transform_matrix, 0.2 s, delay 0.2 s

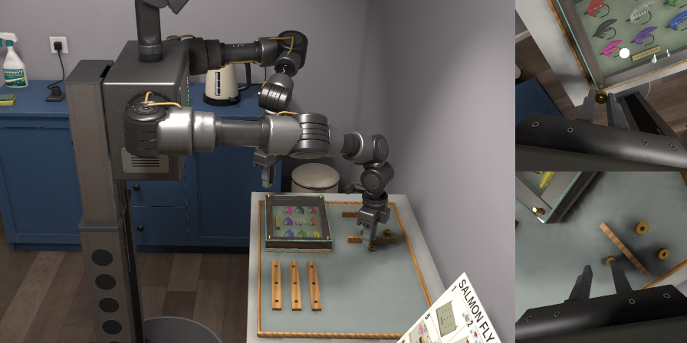R 653 -121 872, 0 0 -100, 54 84 0, 34. L 374 120 924, 0 0 -100, -59 -81 0, 21. Base. Camera 290 -1491 1850, 3 88 -48, 100 -2 1
right matrix: -0.841 0.541 -0.003 0.653 0.541 0.841 0.002 -0.121 0.004 0.000 -1.000 0.872; gripper: 0.034
left matrix: 0.808 -0.590 -0.001 0.374 -0.590 -0.808 0.003 0.120 -0.003 -0.002 -1.000 0.924; gripper: 0.021
base: 0.000 0.000 0.000

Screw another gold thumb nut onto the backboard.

right matrix: -0.850 0.526 0.003 0.657 0.526 0.850 -0.002 -0.121 -0.003 0.000 -1.000 0.864
left matrix: 0.808 -0.590 -0.001 0.373 -0.590 -0.808 0.002 0.120 -0.002 -0.001 -1.000 0.924; gripper: 0.000
